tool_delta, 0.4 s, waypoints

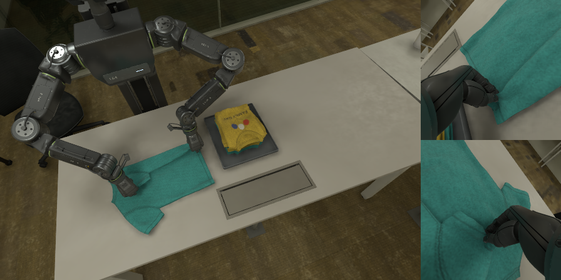R -426 974 409, -12 95 29, 61 30 -73, 0, tips 12 34 105, 18 44 106, 2 40 107, -10 38 103, -23 40 92. L -176 975 599, -12 95 29, -37 -31 87, 0, tips 12 -35 105, 19 -44 106, 3 -42 106, -11 -38 102, -23 -40 92. Base. Camera 997, -8 83 55, 100 10 0

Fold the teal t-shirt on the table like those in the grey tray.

R499501497500500500507t501491498i500513500m501517499r499522501l498521501 L500499497500500500508t501512499i499488500m500485499r499479501l499479501 B500500500
